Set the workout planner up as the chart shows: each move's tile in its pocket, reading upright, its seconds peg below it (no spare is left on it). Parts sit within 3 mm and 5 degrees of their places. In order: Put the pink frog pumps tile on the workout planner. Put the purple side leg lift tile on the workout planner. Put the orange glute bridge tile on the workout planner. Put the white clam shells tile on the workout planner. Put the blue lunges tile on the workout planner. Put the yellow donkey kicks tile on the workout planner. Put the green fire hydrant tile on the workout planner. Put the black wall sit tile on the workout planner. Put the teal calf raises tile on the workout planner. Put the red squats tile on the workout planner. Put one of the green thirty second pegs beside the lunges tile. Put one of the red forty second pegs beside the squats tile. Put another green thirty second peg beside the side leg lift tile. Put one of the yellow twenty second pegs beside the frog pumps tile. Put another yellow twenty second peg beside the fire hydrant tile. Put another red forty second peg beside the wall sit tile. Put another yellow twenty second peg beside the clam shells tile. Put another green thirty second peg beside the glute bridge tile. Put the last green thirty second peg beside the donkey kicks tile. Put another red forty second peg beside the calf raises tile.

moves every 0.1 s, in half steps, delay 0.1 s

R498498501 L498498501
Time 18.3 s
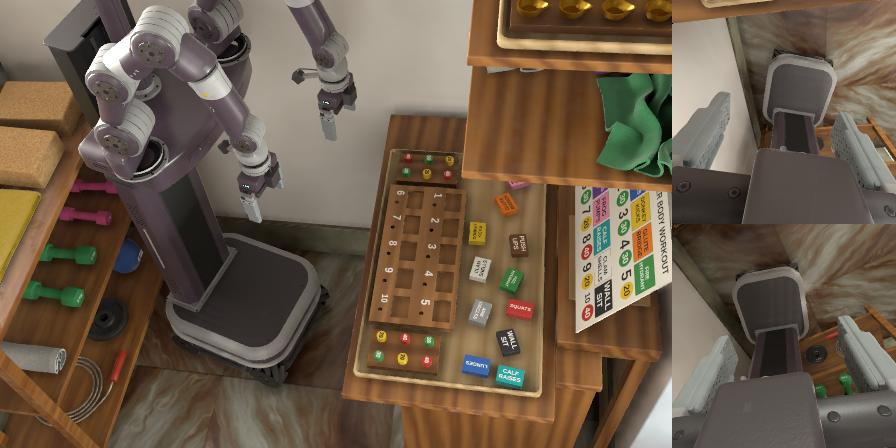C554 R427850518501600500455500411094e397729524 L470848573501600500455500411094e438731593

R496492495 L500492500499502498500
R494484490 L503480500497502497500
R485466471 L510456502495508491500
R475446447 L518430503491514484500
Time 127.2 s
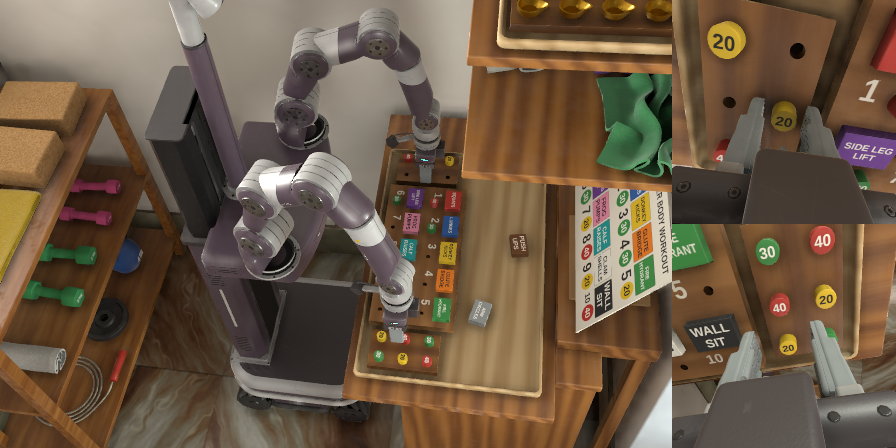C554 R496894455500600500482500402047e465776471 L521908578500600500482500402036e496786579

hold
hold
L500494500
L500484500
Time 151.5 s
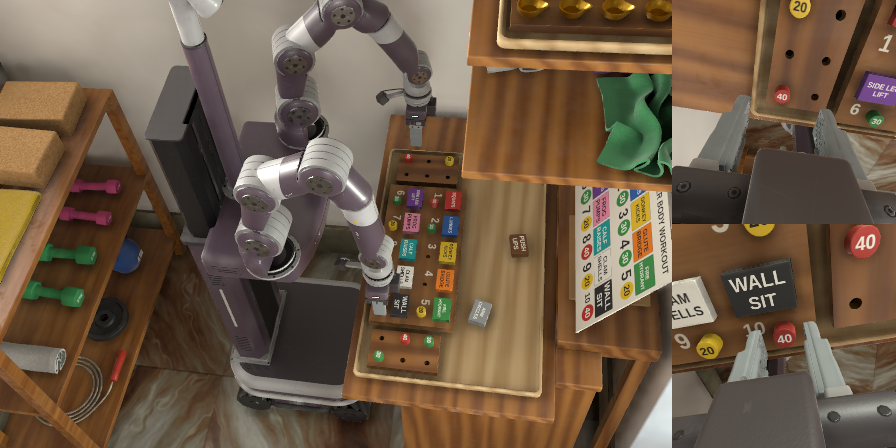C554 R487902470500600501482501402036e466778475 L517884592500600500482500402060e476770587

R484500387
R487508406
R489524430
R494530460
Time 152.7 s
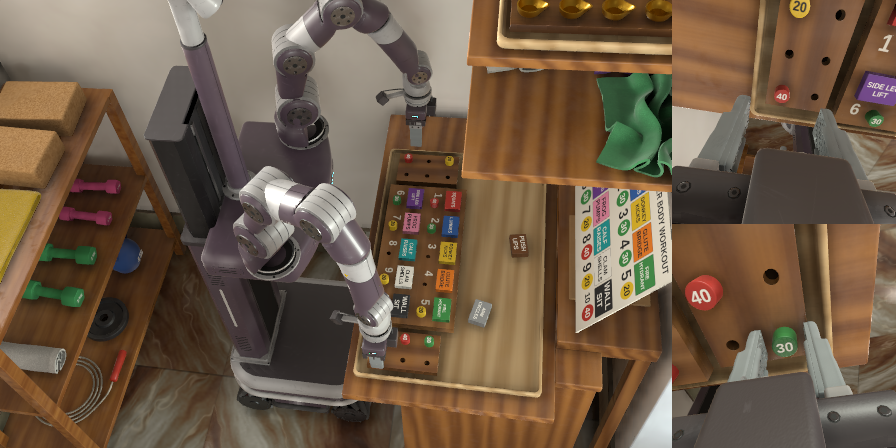C554 R484908446500600500482500402036e466785460 L517883592500600500482500402060e476770587

hold
hold
R498492501
R498482501
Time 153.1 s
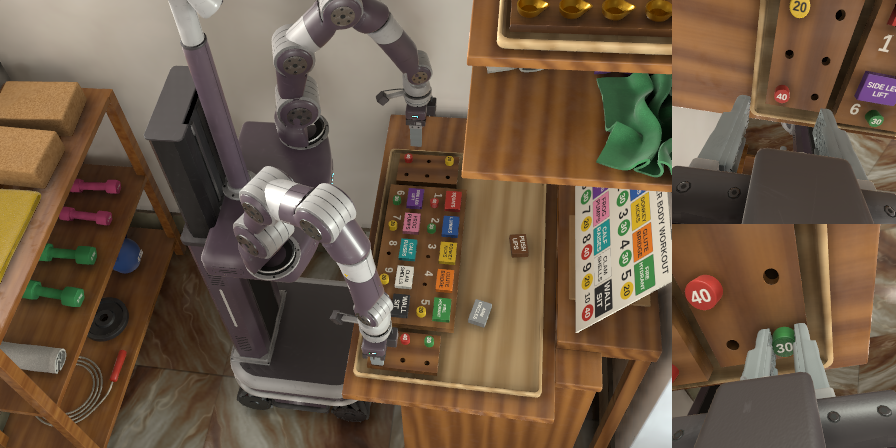C554 R484908446500600500482500402020e466784460 L517883592500600500482500402060e476770587

R500466503
R501448504
R510448518
R523466538
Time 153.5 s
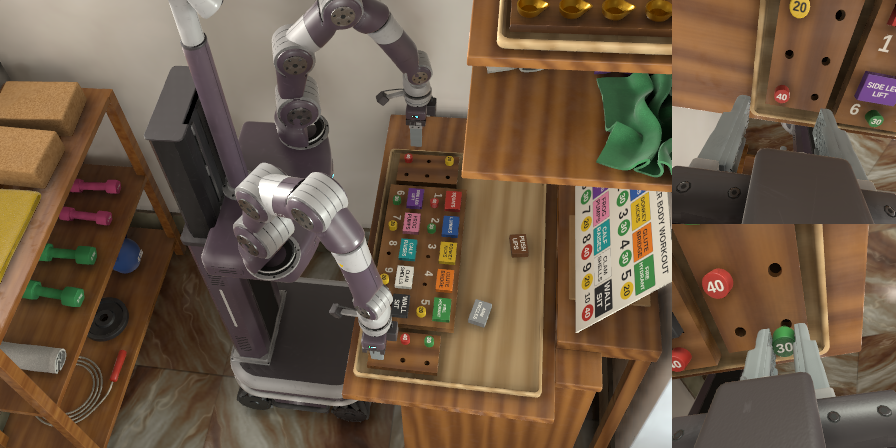C554 R485899447500600500482500402020e462778465 L517883592500600500482500402060e476770587

R539484559
R546494574
R550498581
R551500583
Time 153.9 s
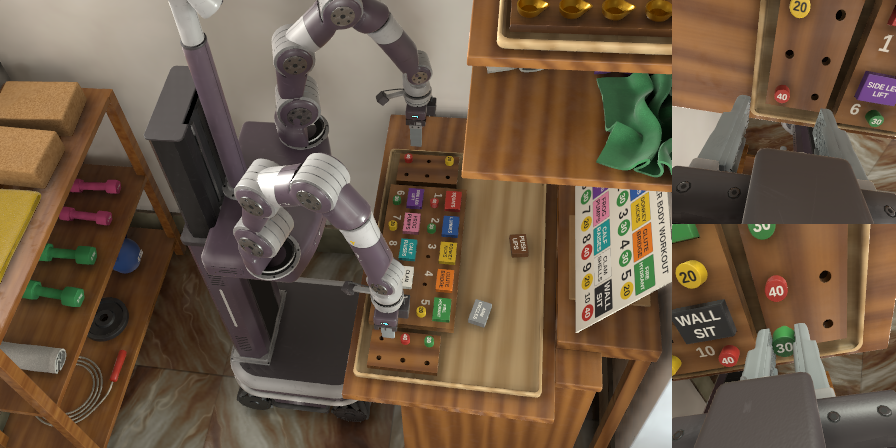C554 R494897461499600499482499402020e466777474 L517884592500600500482500402060e476770587

R552500584
R554500583
R554500586
R552502584502500499500
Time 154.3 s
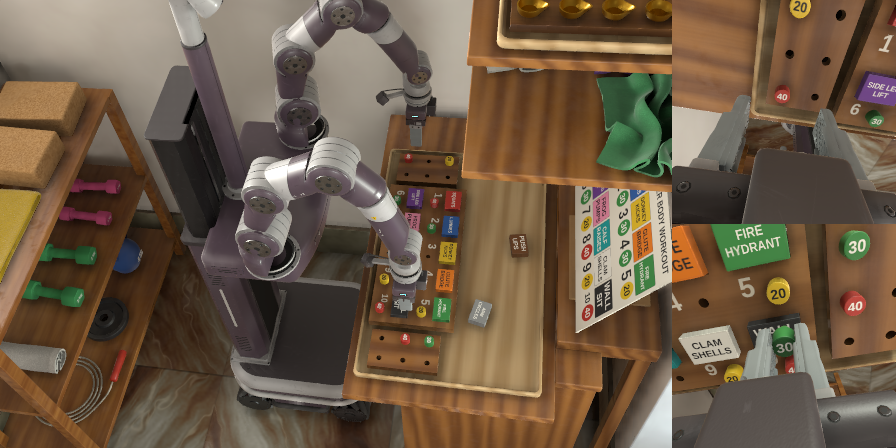C554 R505897478499600500482500402020e472779484 L517884592500600500482500402060e476770587

R547508575
R538518562
R526524541
R513522521
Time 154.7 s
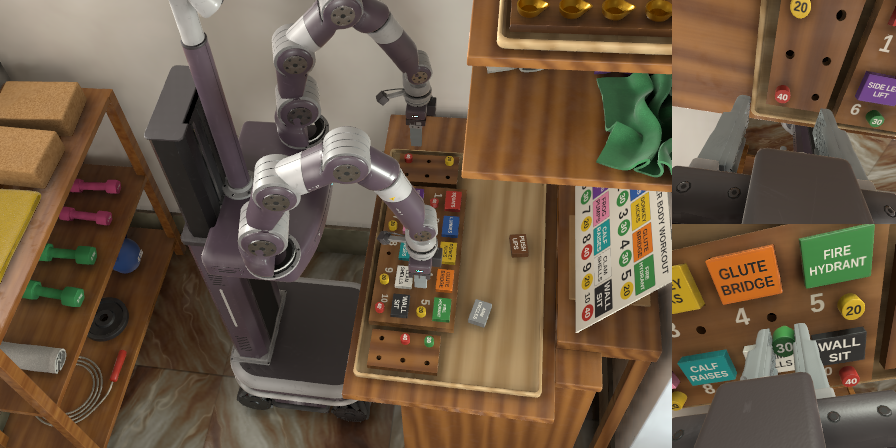C554 R513900492499600500482500402020e478783491 L517884592500600500482500402060e476770587

R504514507
hold
hold
hold
R499502498
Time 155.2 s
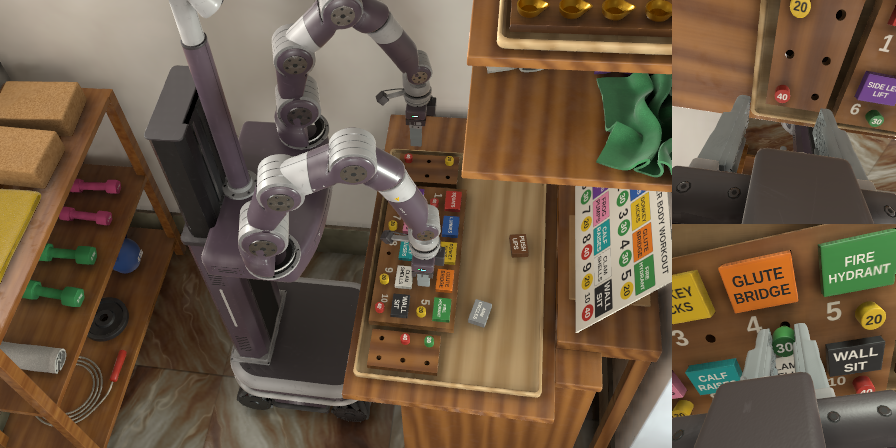C554 R514902493500600500482500402020e479784492 L517884592500600500482500402060e476770587

R499504498
R499506498
R499508498
R499512498
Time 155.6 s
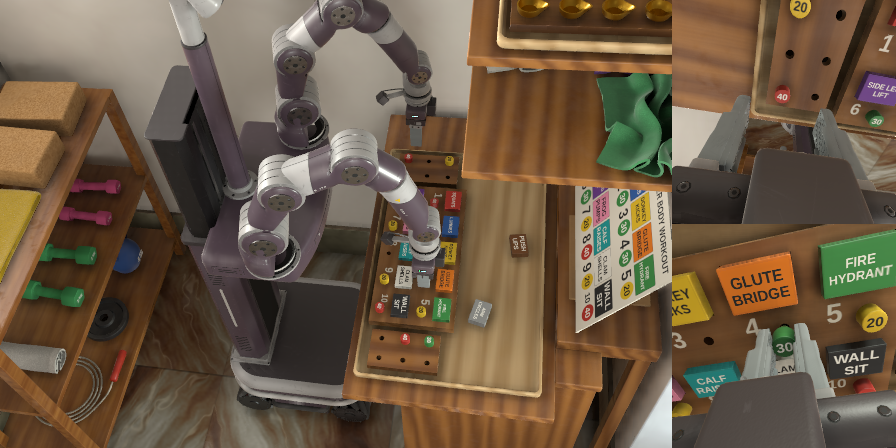C554 R514904492500600500482500402020e480785492 L517884592500600500482500402060e476770587

R497516500
R497514500
R497510500
R497506500
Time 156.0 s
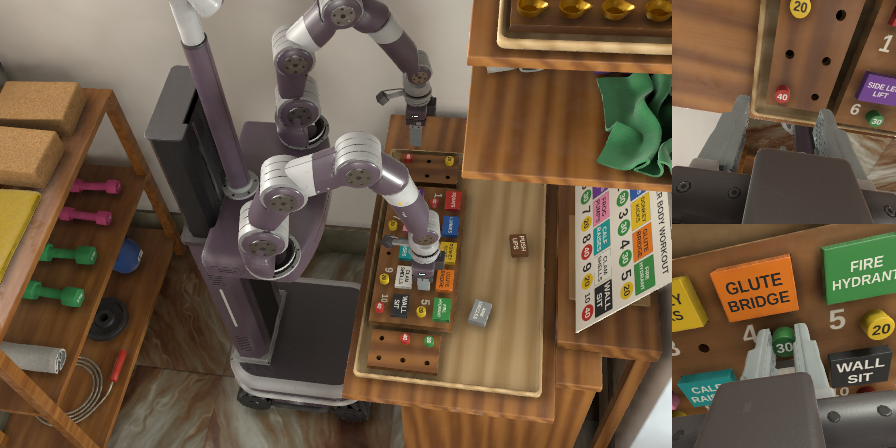C554 R514907492500600500482500402020e482787492 L517884592500600500482500402060e476770587

hold
hold
R497500500500500500516
hold
hold
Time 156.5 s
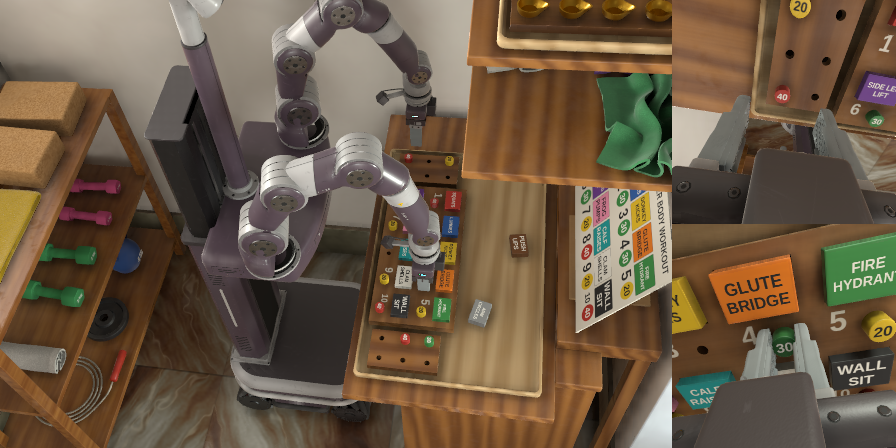C554 R514907492500600500482500402036e482788492 L517884592500600500482500402060e476770587

R500498500
R500496500
R500490500
R499482498
R498474491
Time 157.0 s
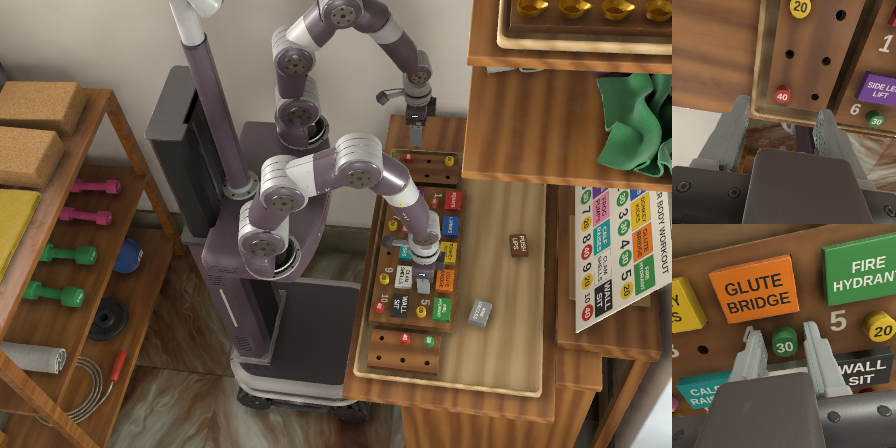C554 R514906492500600500482500402036e481786492 L517884592500600500482500402060e476770587

R497472479
R498480449
R497490418
R496498395
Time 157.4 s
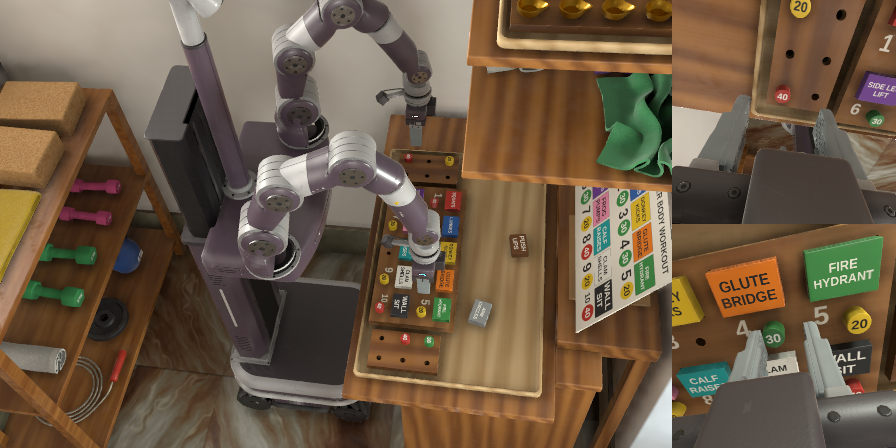C554 R514902485500600501482501402036e479784486 L517884592500600500482500402060e476770587

R495500388
R495502388
R496504395497498500500
R496516419
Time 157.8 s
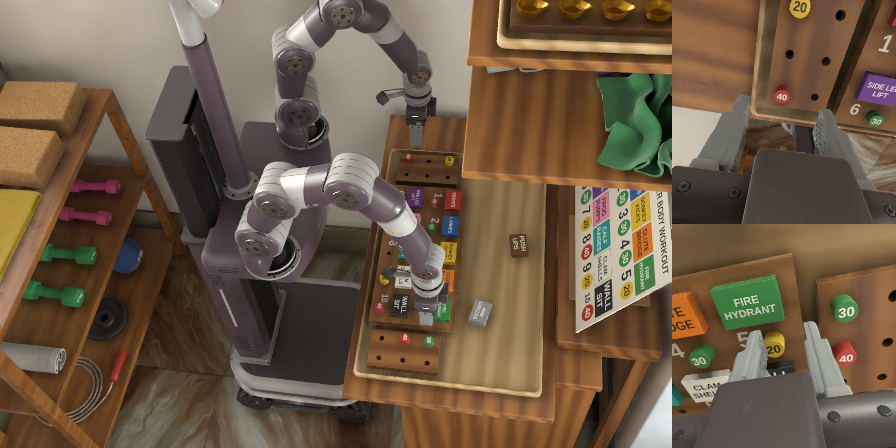C554 R513902462500600501482501402036e478786472 L517884592500600500482500402060e476770587

R498526449
R497528476
R499520493
hold
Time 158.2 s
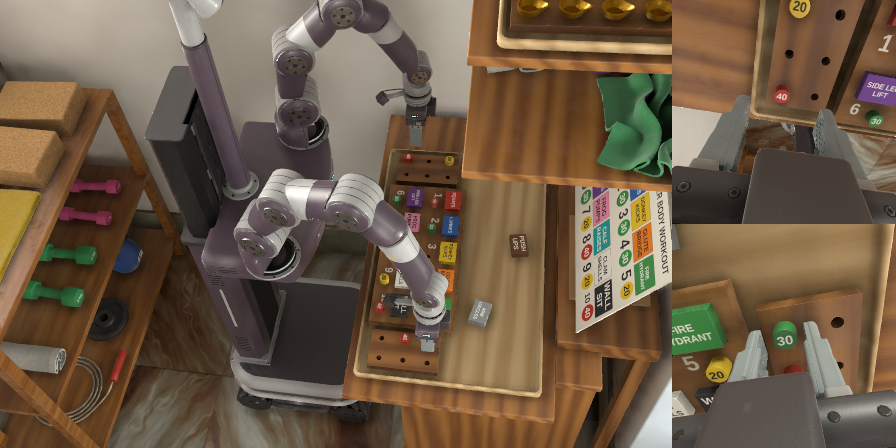C554 R513907453500600500483500402036e480790468 L517883592500600500482500402060e476770587

R498502501
hold
hold
R498498501500500500464
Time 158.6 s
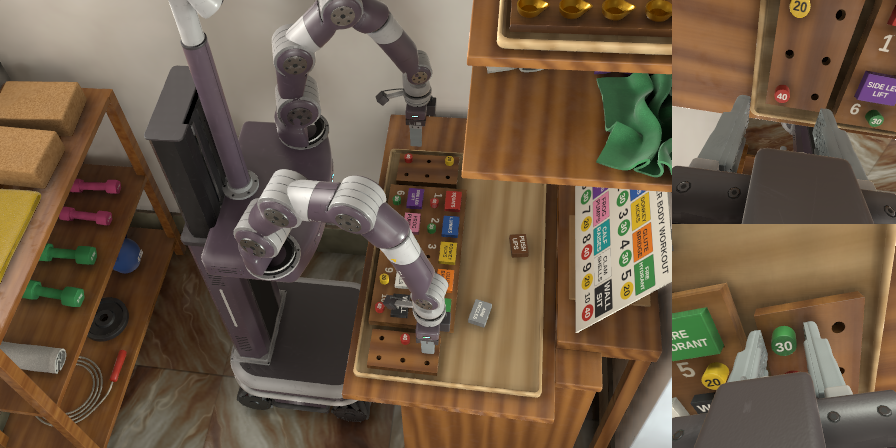C554 R513908453500600500483500402036e480791468 L517883592500600500482500402060e476770587

hold
hold
hold
R497498500
R497488500
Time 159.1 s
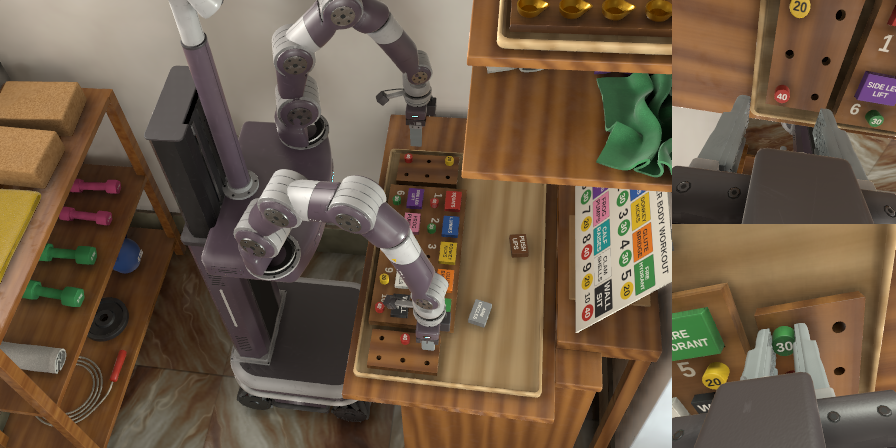C554 R513908453500600500483500402020e480791468 L517883592500600500482500402060e476770587

R498476501
R498456504
R499444511
R502456536
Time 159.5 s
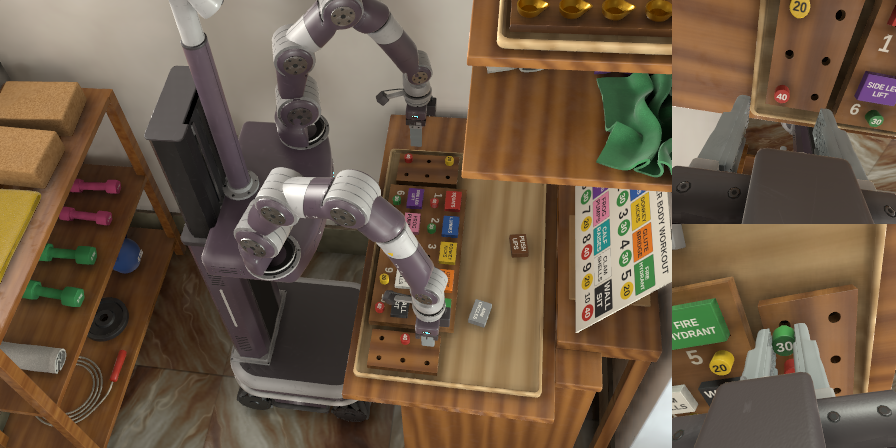C554 R513900454500600500483500402020e477785470 L517883592500600500482500402060e476770587

R504476563
R506492585
R506496598
R506498604
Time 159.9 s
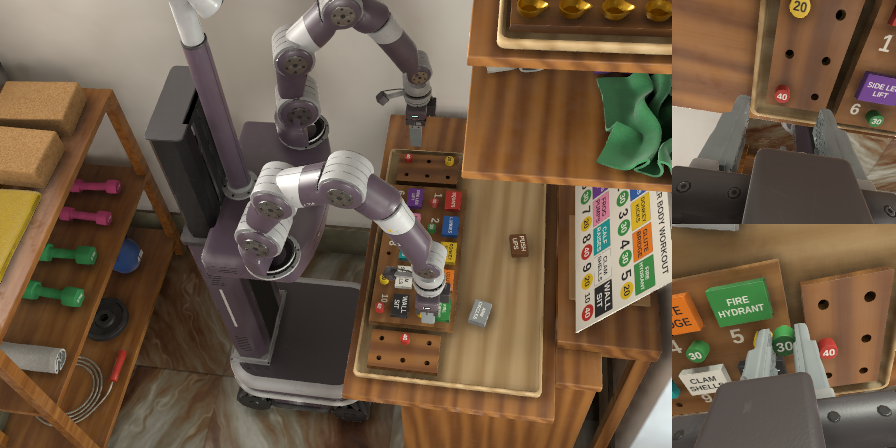C554 R514897470500600499482499402020e476782480 L517884592500600500482500402060e476770587

R507498605
R507500605
R507500605
R506500607
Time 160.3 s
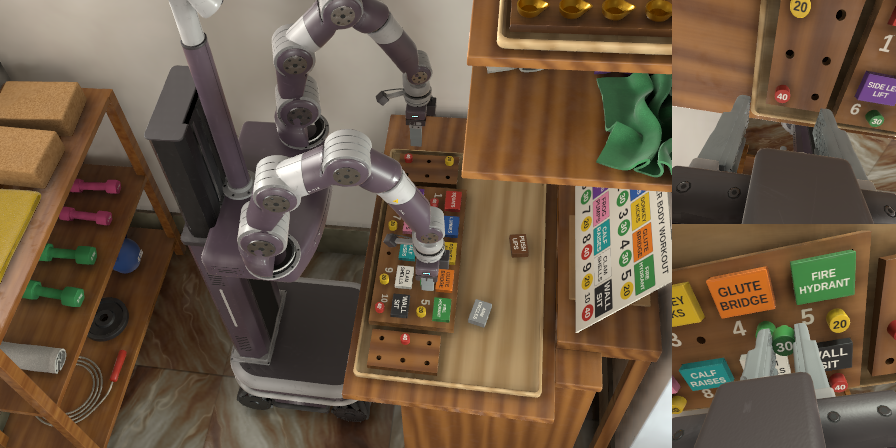C554 R516897492500600499482499402020e477782492 L517884592500600500482500402060e476770587

R506504604
R505514588
R504522565
R502522538
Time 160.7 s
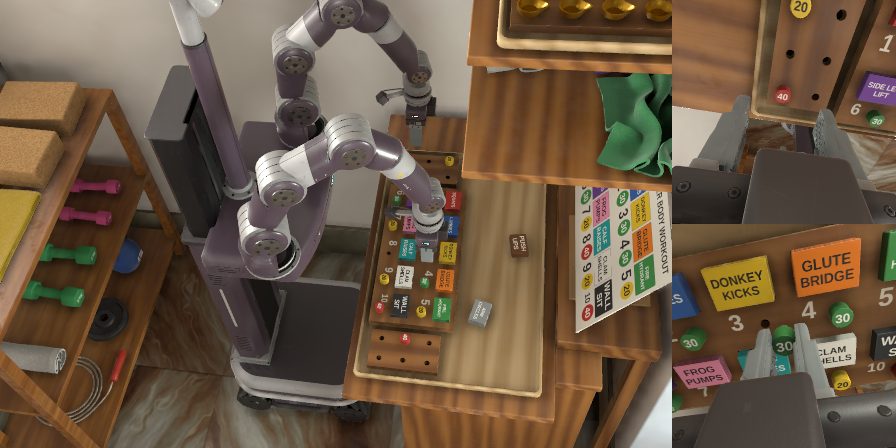C554 R517899510500600499483499402020e479784502 L517884592500600500482500402060e476770587

R502518517
hold
hold
hold
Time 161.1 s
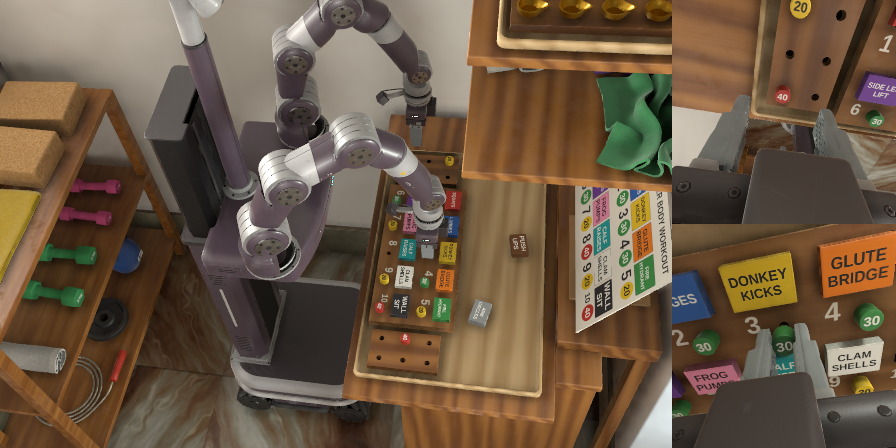C554 R517902512500600500483500402020e480786504 L517884592500600500482500402060e476770587

R497502500
R497504500
R497506500
R499508498
R499514498
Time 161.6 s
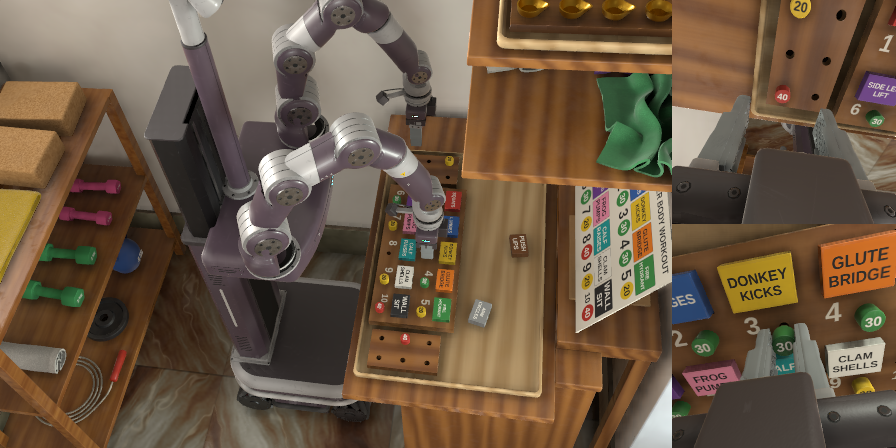C554 R517903512500600500483500402020e481787504 L517884592500600500482500402060e476770587

R499516498
R497514500
R497510500
R497506500
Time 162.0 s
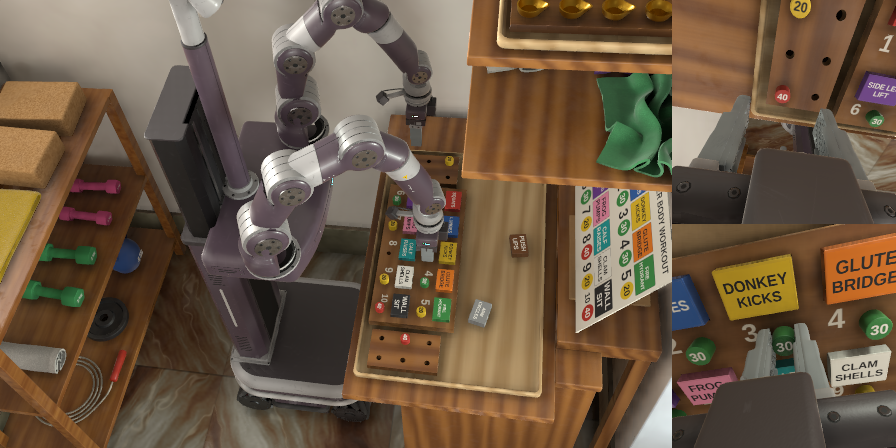C554 R517906512500600500483500402020e483789504 L517884592500600500482500402060e476770587

hold
hold
R499500498500500500516
hold
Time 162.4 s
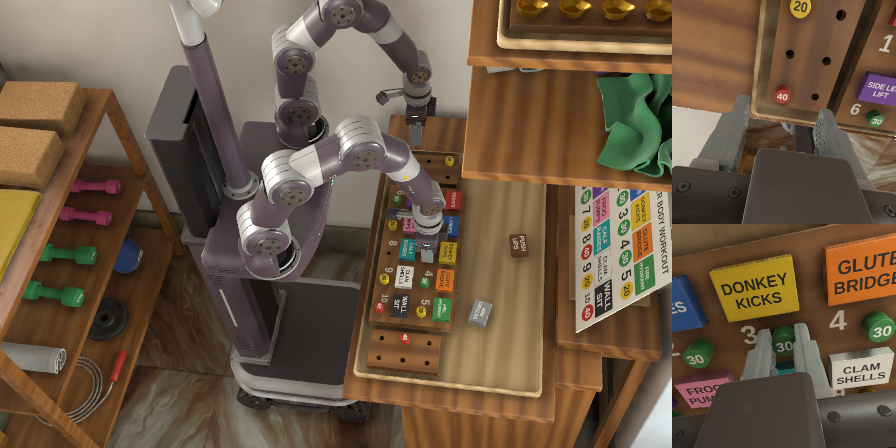C554 R517907512500600500483500402025e483789504 L517884592500600500482500402060e476770587

hold
hold
R497494500
R497486500
R497478497
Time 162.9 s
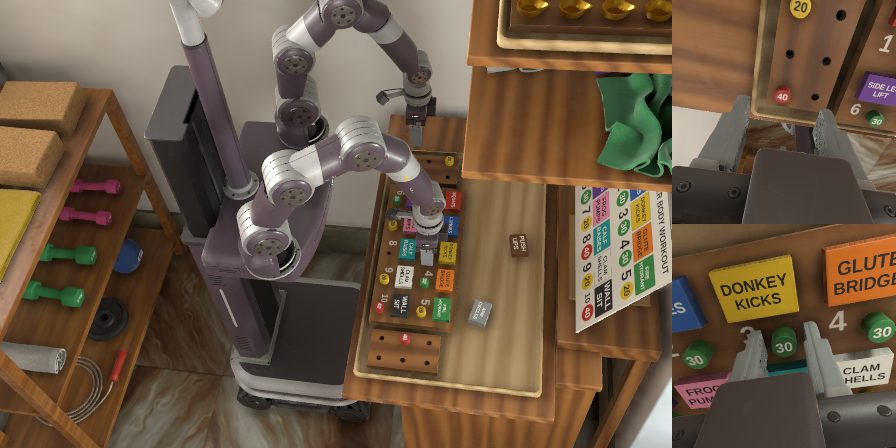C554 R517906512500600500483500402036e482789504 L517884592500600500482500402060e476770587

R496472490
R489476470
R480486443
R471494419
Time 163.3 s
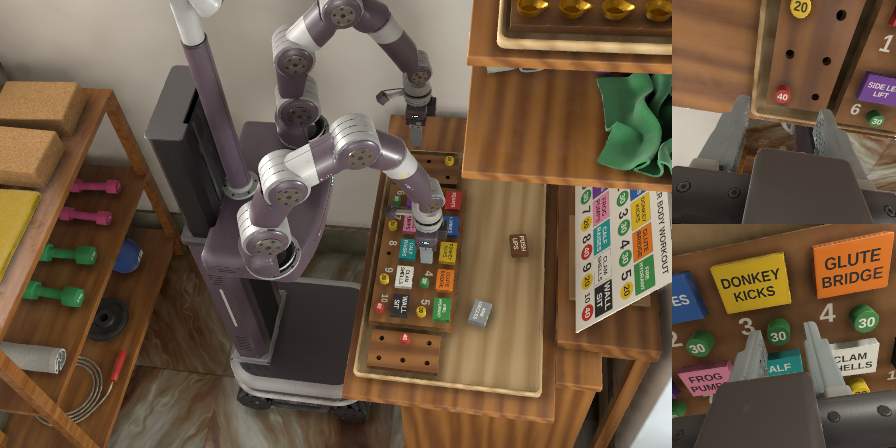C554 R516902508500600500483500402036e480785500 L517884592500600500482500402060e476770587

R467498404
R465500396
R465500396
R465498396
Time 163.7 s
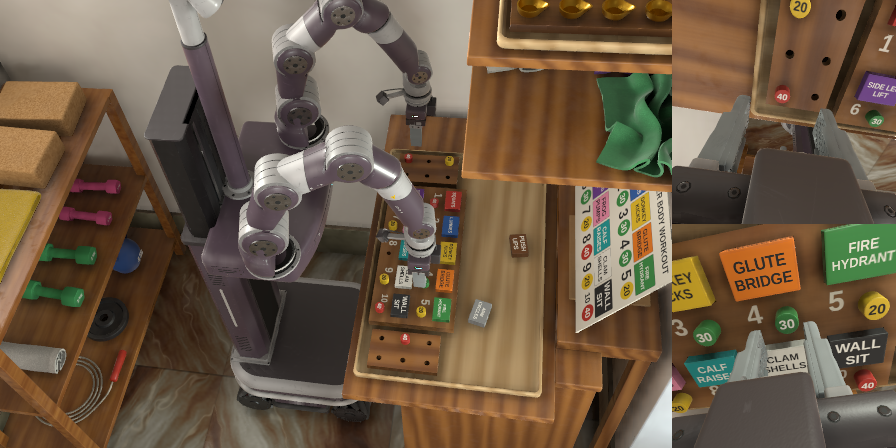C554 R510902488500600501483501402036e477783488 L517884592500600500482500402060e476770587

R465498393
R466500397
R467502399
R472510416
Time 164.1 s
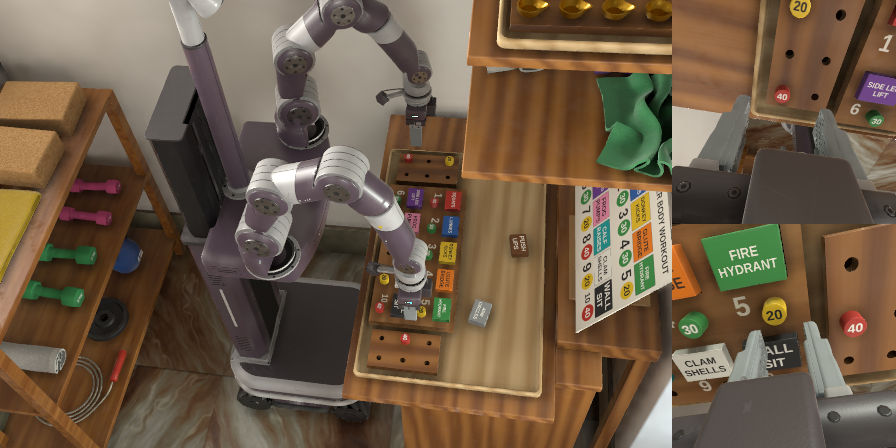C554 R503902467500600501483501402036e473782474 L517884592500600500482500402060e476770587

R479522439
R487528466
R494526487
R497516497
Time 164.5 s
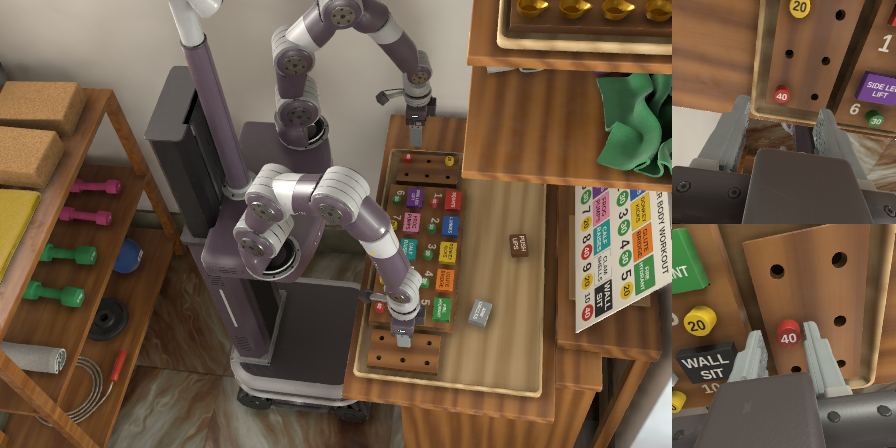C554 R500906456500600500483500402036e474786468 L517883592500600500482500402060e476770587

hold
hold
hold
R499500498500502500464
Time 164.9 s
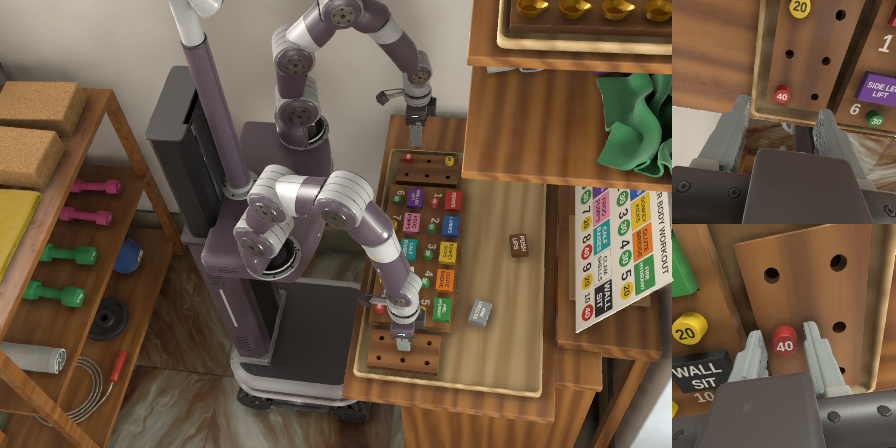C554 R500908456500600500483500402036e475787468 L517883592500600500482500402060e476770587

hold
R498498501
R498498501
R498492501
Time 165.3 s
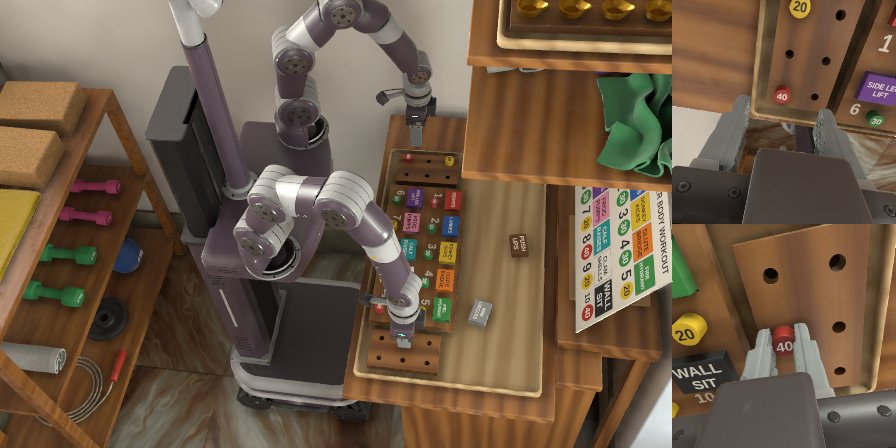C554 R500908456500600500482500402020e475787468 L517884592500600500482500402060e476770587

R499482498
R498466501
R498448507
R495448525
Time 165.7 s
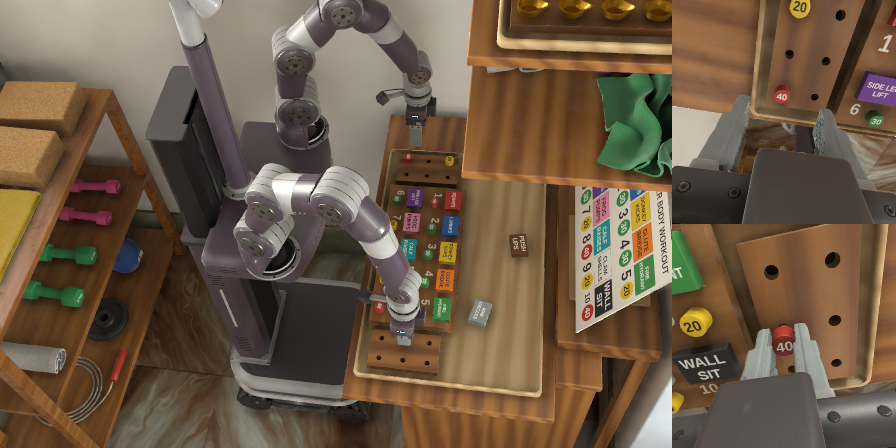C554 R500901456500600500482500402020e471782470 L517884592500600500482500402060e476770587

R492466552
R491484577
R488494596
R487498607
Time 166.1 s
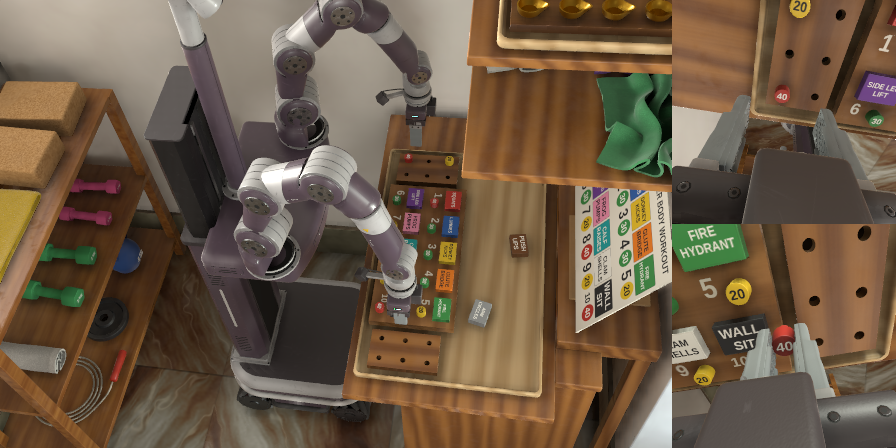C554 R498897470500600499482499402020e468777479 L517884592500600500482500402060e476770587

R487500610
R485500611503498500500
R487500610
R485500611
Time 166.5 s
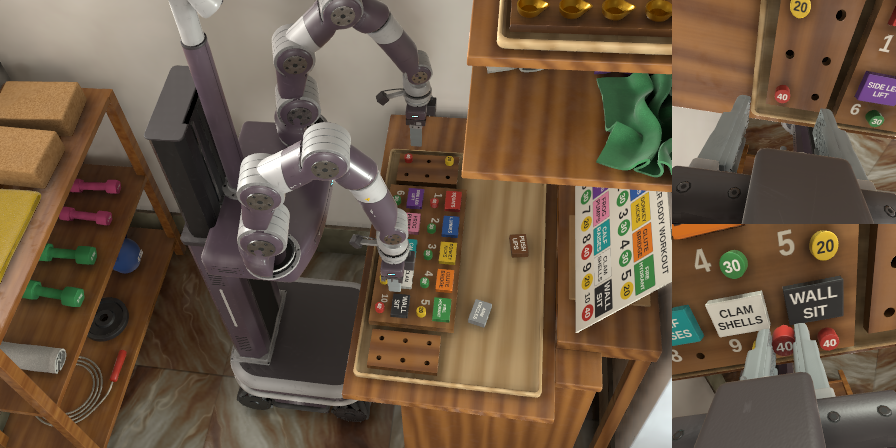C554 R496897493500600499483499402020e467776492 L517884592500600500482500402060e476770587

R487500610
R488508598502500499500
R490520583
R492524558
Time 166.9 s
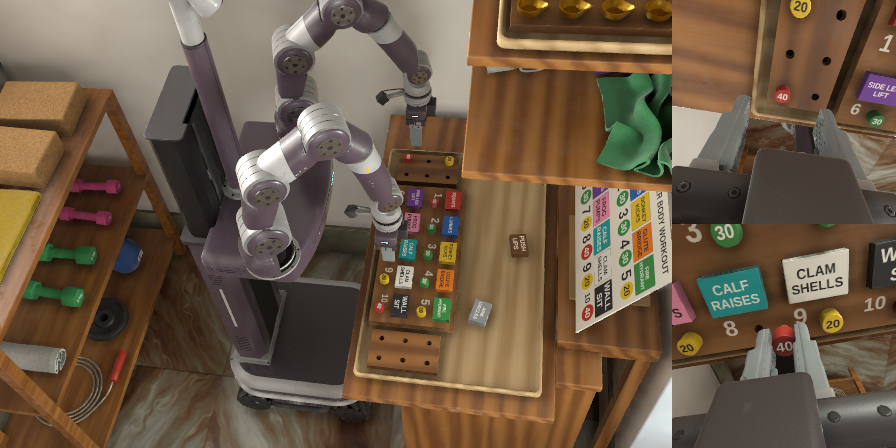C554 R493899513500600499483499402020e467777505 L517884592500600500482500402060e476770587

R495520528
R498514510
hold
hold
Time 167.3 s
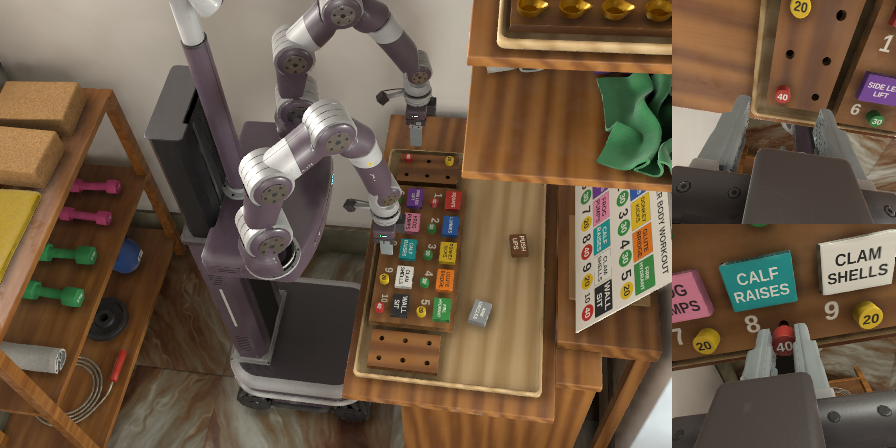C554 R493902517500600500483500402020e469780508 L517884592500600500482500402060e476770587

hold
R499500498
R499504498
R497508500
R497510500
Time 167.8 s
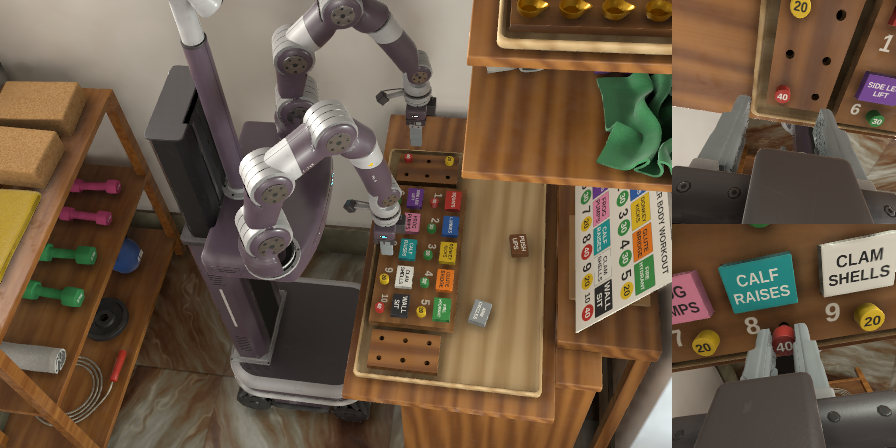C554 R493903517500600500483500402020e470781508 L517884592500600500482500402060e476770587

R497514500
R499516498
R499514498
R499510498
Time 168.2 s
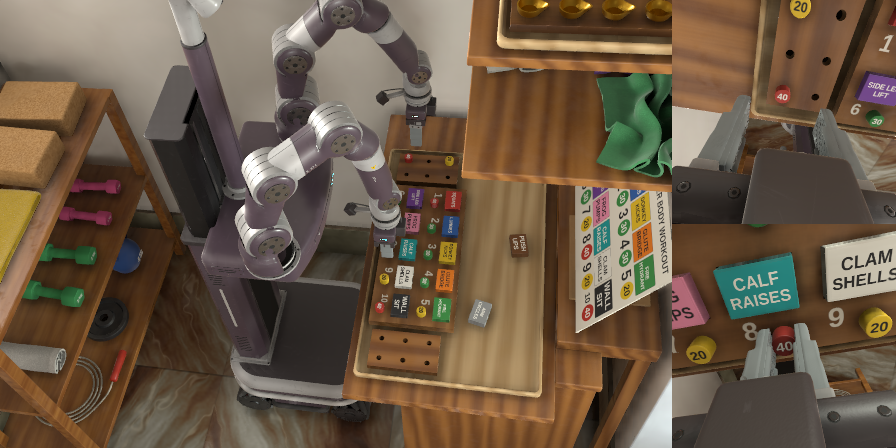C554 R493906517500600500483500402020e472783509 L517884592500600500482500402060e476770587

R497506500
hold
hold
R499500498500500500540
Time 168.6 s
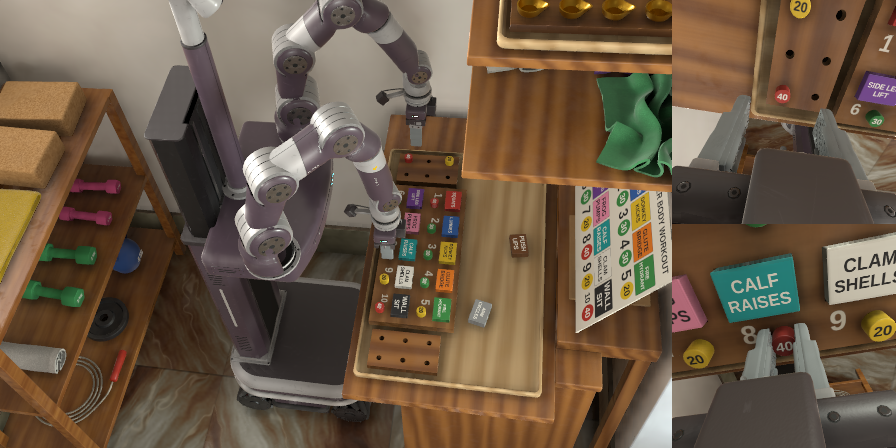C554 R493907517500600500483500402020e472784509 L517884592500600500482500402060e476770587

R499500498500500500540
R499498498500500500540
R497498500500500500533
hold
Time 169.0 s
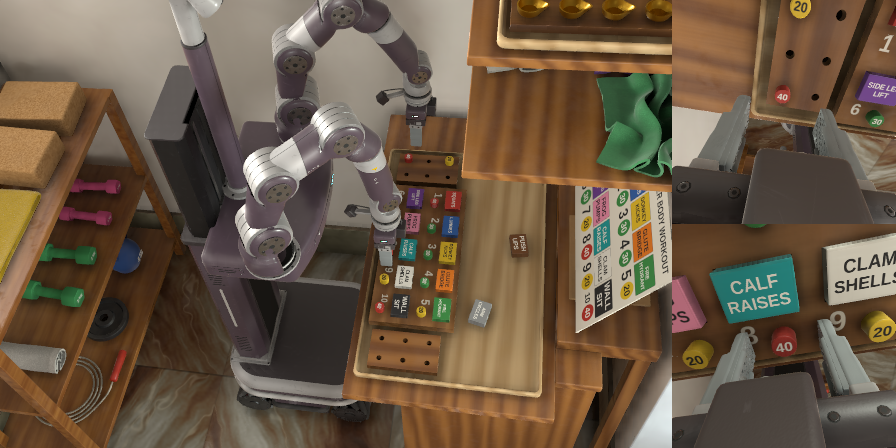C554 R493907517500600500483500402072e472784509 L517884592500600500482500402060e476770587

hold
R500498500
hold
R499496498
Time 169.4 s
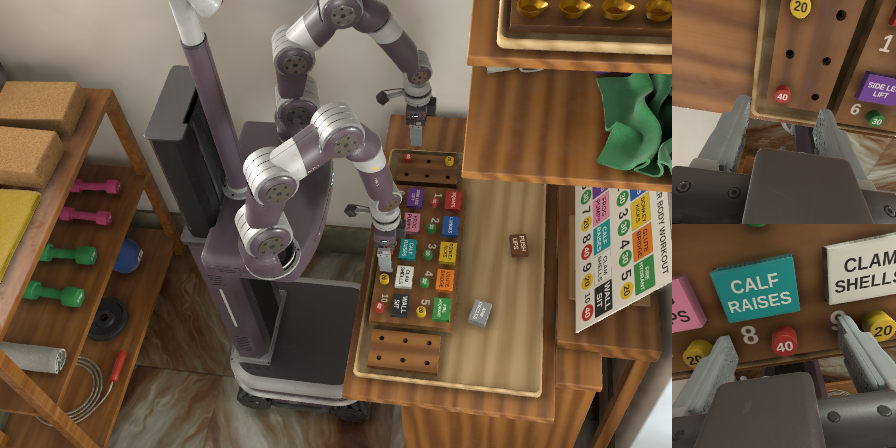C554 R493907517500600500483500402094e472784509 L517884592500600500482500402060e476770587

R499488498
R499476498
R499452496500496500500
R499430490500488500500
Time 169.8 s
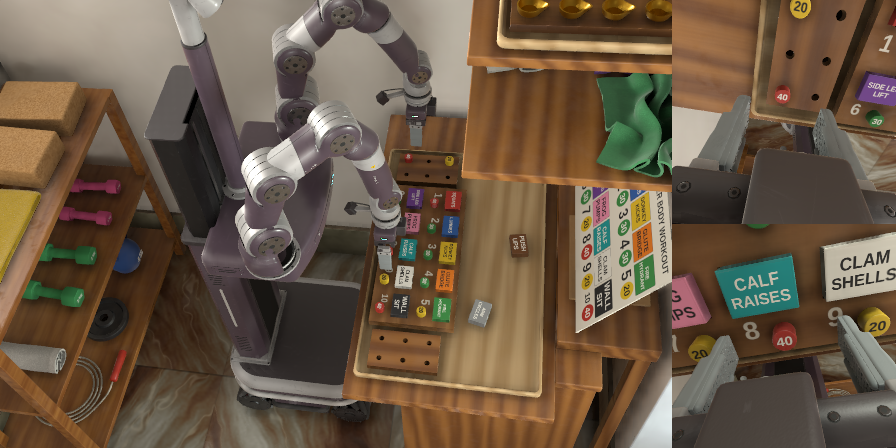C554 R493902517500600500483500401094e469780507 L517884592500600500482500402060e476770587

R504416480500476500500
R508412469501462502500
R511414461501452502500
R513414457500448500500
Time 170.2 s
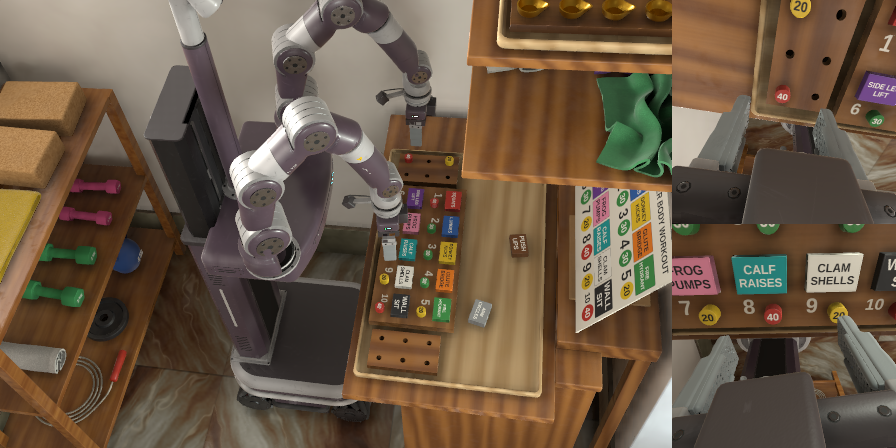C554 R495884511500600501507501400094e458769500 L517884592500600500482500402060e477770587

R513412454500446500500
R512412455498446501500
R511418458498450501500
R511430464498456501500
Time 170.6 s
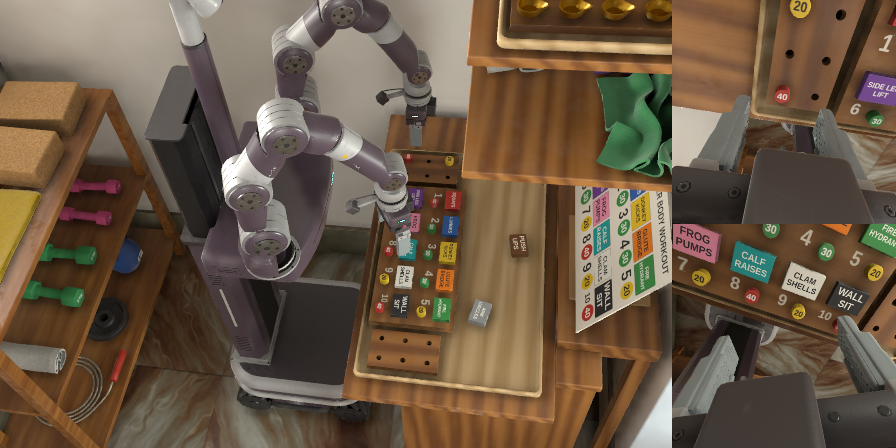C554 R498867502500600501543501410094e447763494 L517884592500600500482500402060e477770587

R507452475498468501500
R502476485498482501500
hold
R500498497500498500500
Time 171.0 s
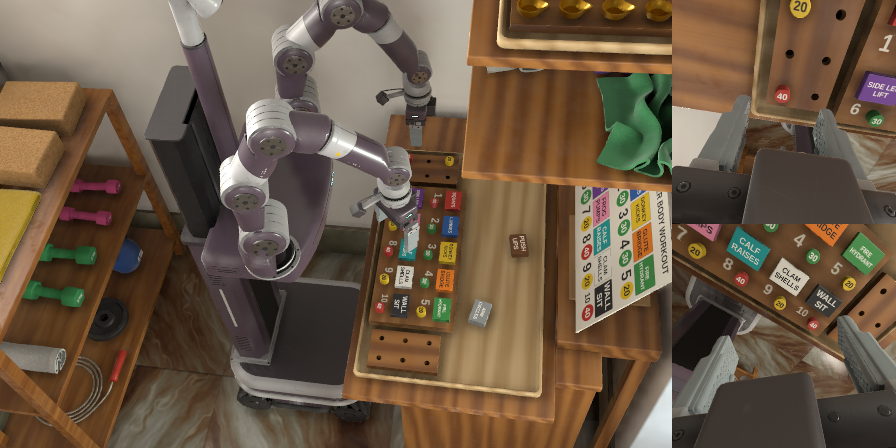C554 R499860498499600500557500418094e444762493 L517884592500600500482500402060e476770587

hold
hold
hold
hold
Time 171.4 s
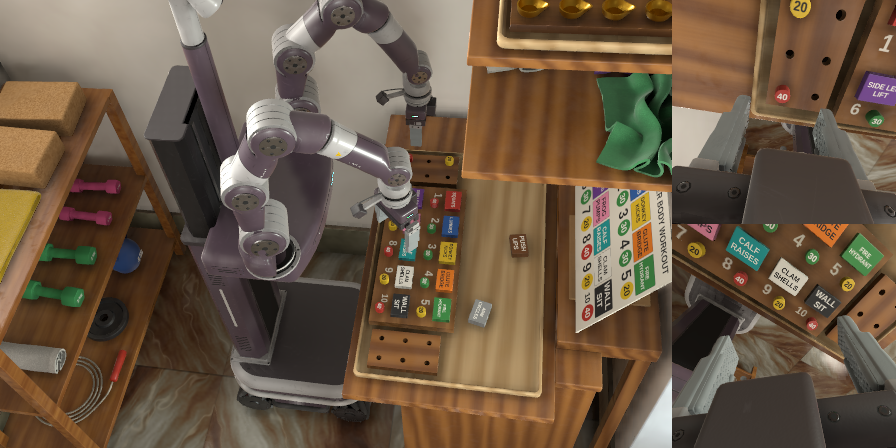C554 R499860498500600500557500418094e444762493 L517884592500600500482500402060e476770587

hold
hold
hold
hold
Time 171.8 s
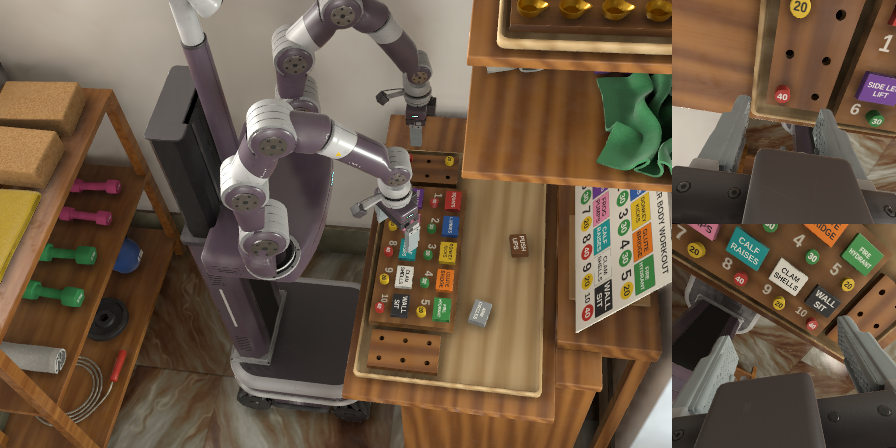C554 R499860498500600500557500418094e444762493 L517884592500600500482500402060e476770587

hold
hold
hold
hold
